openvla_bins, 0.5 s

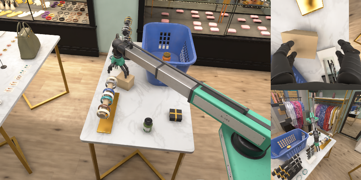R -126 -127 1596, -3 72 70, -92 -29 25, 121, tips 19 -68 147, 18 69 147, -18 69 147, -18 -69 147. Camera 1135, 3 -72 -69

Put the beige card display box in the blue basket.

137 130 127 130 80 81 214 128 134 129 128 118 130 128 118 130 128 138 130
